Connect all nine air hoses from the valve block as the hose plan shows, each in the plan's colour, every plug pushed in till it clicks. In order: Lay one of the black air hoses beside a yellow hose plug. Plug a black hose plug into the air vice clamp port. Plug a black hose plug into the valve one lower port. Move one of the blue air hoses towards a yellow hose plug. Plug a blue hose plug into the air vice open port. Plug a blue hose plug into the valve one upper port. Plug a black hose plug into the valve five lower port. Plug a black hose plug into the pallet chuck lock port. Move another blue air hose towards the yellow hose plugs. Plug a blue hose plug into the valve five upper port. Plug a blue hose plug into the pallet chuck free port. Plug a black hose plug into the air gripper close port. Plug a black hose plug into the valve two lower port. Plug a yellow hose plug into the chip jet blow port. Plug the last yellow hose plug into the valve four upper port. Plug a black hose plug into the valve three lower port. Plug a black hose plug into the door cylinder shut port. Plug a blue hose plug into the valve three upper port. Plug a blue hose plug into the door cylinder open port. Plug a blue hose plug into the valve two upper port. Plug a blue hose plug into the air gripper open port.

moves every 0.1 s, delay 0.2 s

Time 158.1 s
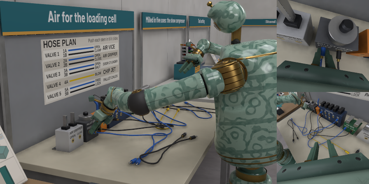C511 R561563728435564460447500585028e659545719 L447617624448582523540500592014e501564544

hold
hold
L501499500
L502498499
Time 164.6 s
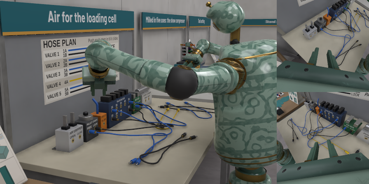C511 R561563728435564459447500585028e659545719 L464558550489575565599500516028e529534476

L500500499499500500500
hold
hold
L508502505500502500500
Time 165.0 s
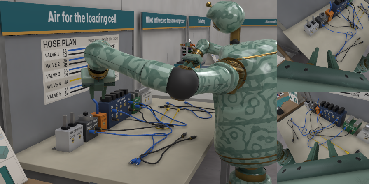C511 R561563729435564459447500585028e659545719 L464559548490577563599500516028e529534476

L516506512500505500500
L526510520499508500500
L534514525499510500500
L539516529499512500500
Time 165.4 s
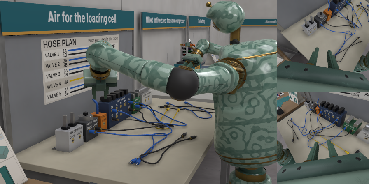C511 R561563728435564460447500585028e659545719 L468561552493577564599500512028e530535475

L541516530499513500500
L542516531499513500500
L542516531500513500500
L543517532500514500500
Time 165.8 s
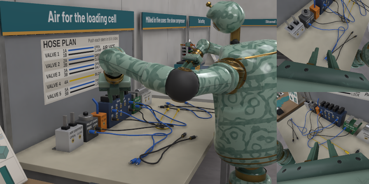C511 R560563729435564460447500585028e659545719 L486569566504578562600500492028e529536476

L542517531499514500500
L542517531499513500500e484496515
L542516531499513500500e482495517
L542516531500513500500e479498523
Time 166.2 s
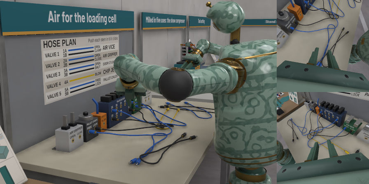C511 R560563729435564460447500585028e659545719 L504576580516579559596501473028e523536480

L541517530500513500500e478499525
L541517531499513500500
L542516531499513500500
L542517531499513500500
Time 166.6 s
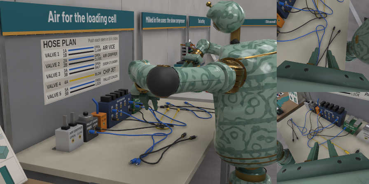C511 R560563729435564460447500585028e659545719 L519583591525580554591500458028e513535491

L541517530500513501500
L540519529500513501500
L539521529500513501500
L535525526500512501500e486509551
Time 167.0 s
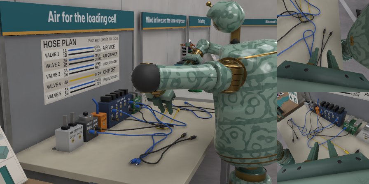C511 R560563729435564460447500585028e659545719 L536590604534581547581500441028e503536510

L529529521500510500500e491512545
L521526515500507500500
L513519510500505501500
L506510505
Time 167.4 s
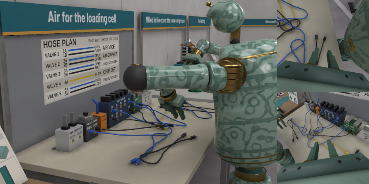C511 R561563729435564460447500585028e659545719 L549601614541582540570500429028e498541528

hold
hold
hold
hold
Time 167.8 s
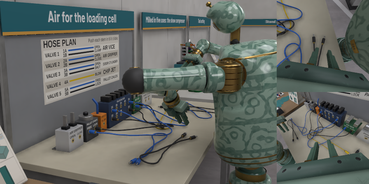C511 R560563729435564459447500585028e659545719 L552605616542582539568501426028e498543531

L505506504500501500500
L511513509
L519523516500502500500
L524530520500503500500
L524532519500504500500
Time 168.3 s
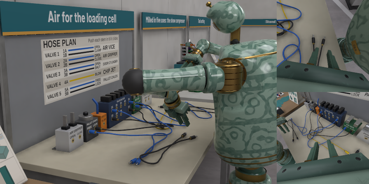C511 R560563729435564460447500585028e659545719 L556610620543582538566500425028e498547538

L520529516500503500500
L512523509
L505517503
L500512500
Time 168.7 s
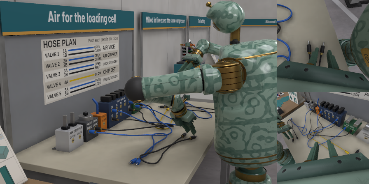C511 R561563729435564460447500585028e659545719 L564623627544582536563500422028e500556550

L500509499
L500505500
hold
hold
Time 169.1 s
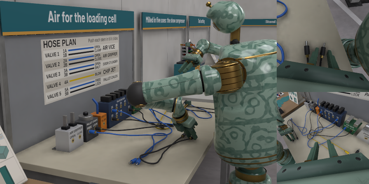C511 R560563729435564459447500585028e659545719 L564626627544582536563500423028e501559550

L500498501500500500491
L500496501500501500486
L500496501
hold
